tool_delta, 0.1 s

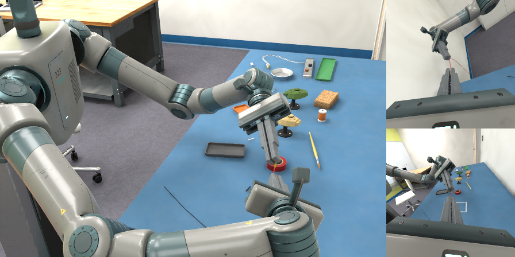R 145 552 687, 8 31 95, 91 36 -20, 1. L 157 561 786, 2 30 -95, -82 56 16, 3. Base. Camera 787, -3 51 86, 100 5 0

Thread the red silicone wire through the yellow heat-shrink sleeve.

R501501502500500500504 L500500500500500500502 B500500500
